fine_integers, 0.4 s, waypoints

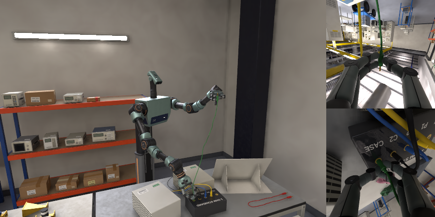R 720 -313 115, 53 11 -84, 53 74 42, 0, tips 0 -7 143, 12 14 148, -12 -2 142. L 764 -104 753, 50 -86 -9, 86 50 0, 5, tips 0 12 145, 12 -11 146, -12 -11 146. Base. Camera 1367 -1266 939, -67 71 -19, 73 68 -2
71953,-31337,11499,9100,24676,4032,0,0,-676,14314,1152,1355,14797,-1152,-156,14208,76406,-10433,75284,8580,14926,-7853,541,0,1160,14507,1151,-1079,14575,-1151,-1103,14572,0,0,0

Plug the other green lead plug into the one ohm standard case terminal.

72005,-31365,11647,9095,24648,4042,2495,0,-2313,14611,1151,2153,14638,-1152,2031,14662,76387,-10423,75275,8574,14924,-7859,0,0,-1087,13361,1152,990,13500,-1152,845,13594,-6,-11,1
